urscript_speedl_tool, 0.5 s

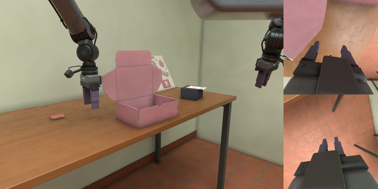R 562 165 962, 1 94 34, 87 -18 47, 26. L -211 223 833, 0 100 0, 57 0 -82, 75. Base. Camera 326, 0 22 98, 100 0 0

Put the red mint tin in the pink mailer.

speedl(in_tool([0.000, 0.000, 0.000, 0.00, 0.00, 0.00]), a=5) # right
rq_move(186) # right
speedl(in_tool([-0.101, -0.208, 0.032, 0.01, 0.00, 0.07]), a=5) # left
rq_move(53) # left
set_base([0.000, 0.000, 0.000])
